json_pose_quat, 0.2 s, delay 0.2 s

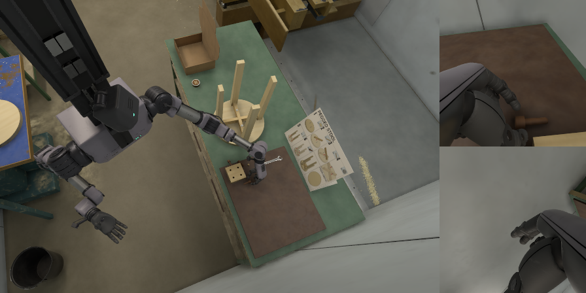R 310 -284 1244, 53 17 83, 81 18 -56, 96, tips 15 -12 123, 26 105 124, 5 106 125, -16 106 122, -40 102 103. L 523 446 900, -12 -46 -88, -99 14 6, 15, tips 15 -25 124, 22 -68 126, 5 -44 74, -11 -40 66, -27 -38 59. Base. Camera 663 -52 2409, -26 31 -92, 67 74 5
{"right": {"position": [0.310, -0.284, 1.244], "rotation": [0.751, -0.244, 0.164, -0.592], "gripper": 0.096, "thumb": [0.015, -0.012, 0.123], "index": [0.026, 0.105, 0.124], "middle": [0.005, 0.106, 0.125], "ring": [-0.016, 0.106, 0.122], "little": [-0.040, 0.102, 0.103]}, "left": {"position": [0.523, 0.446, 0.900], "rotation": [0.201, 0.641, -0.728, 0.137], "gripper": 0.015, "thumb": [0.015, -0.025, 0.124], "index": [0.022, -0.068, 0.126], "middle": [0.005, -0.044, 0.074], "ring": [-0.011, -0.040, 0.066], "little": [-0.027, -0.038, 0.059]}, "base": [0.000, 0.000, 0.000]}

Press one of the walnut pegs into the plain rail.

{"right": {"position": [0.310, -0.285, 1.244]}, "left": {"position": [0.524, 0.446, 0.885], "rotation": [0.201, 0.641, -0.728, 0.138], "thumb": [0.015, -0.026, 0.124], "index": [0.022, -0.067, 0.126], "middle": [0.005, -0.044, 0.075], "ring": [-0.011, -0.040, 0.067], "little": [-0.027, -0.038, 0.060]}}
